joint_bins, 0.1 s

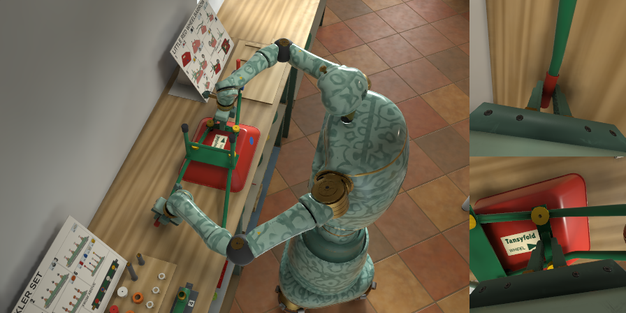R joints 103 26 -97 90 -122 100 32, 540 -110 954, 8 0 -100, 2 -100 1, 15. L joints 80 48 -84 80 -135 62 -71, 652 311 856, 50 -5 -87, -87 6 -50, 20. Torso joints 291. Base. Camera 139 1040 2391, 17 -57 -80, -96 -29 0

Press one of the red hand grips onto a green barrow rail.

128 128 128 128 128 128 128 0 128 129 128 128 128 128 128 0 128 128 128 128
